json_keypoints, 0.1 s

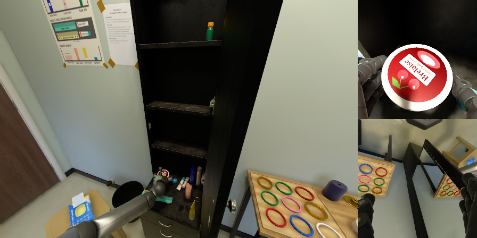R 279 -242 626, 21 31 -93, -44 87 20, 126, tips 0 -75 145, 23 74 147, 0 74 147, -23 74 147. L 710 326 37, 77 25 -58, 32 -95 1, 86, tips 0 53 145, 23 -51 146, 0 -51 146, -23 -52 147. Base. Head 17 25. Camera 141 27 816, 86 27 -43, 30 -95 0
{"right": {"points": [253.5, -279.8, 736.6, 311.2, -305.9, 611.2, 246.5, -178.1, 639.9], "thumb": [0.0, -75.3, 145.1], "index": [23.0, 73.6, 146.7], "middle": [0.0, 73.6, 146.7], "ring": [-23.0, 73.6, 146.7]}, "left": {"points": [616.9, 295.5, 106.8, 726.6, 275.6, 37.7, 693.2, 376.1, 36.8], "thumb": [0.0, 52.9, 144.9], "index": [23.0, -51.0, 146.3], "middle": [0.0, -50.8, 146.3], "ring": [-23.0, -52.4, 146.5]}, "base": [0.0, 0.0, 0.000], "head": [0.302, 0.437]}

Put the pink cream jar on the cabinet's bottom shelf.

{"right": {"points": [253.6, -279.8, 736.5, 311.3, -305.8, 611.1, 246.6, -178.1, 639.9]}, "left": {"points": [616.8, 295.6, 106.8, 725.1, 280.0, 37.6, 694.6, 371.7, 36.8], "thumb": [0.0, 47.6, 144.9], "index": [23.0, -43.2, 146.4], "middle": [0.0, -47.9, 146.8], "ring": [-23.0, -43.8, 146.4]}}
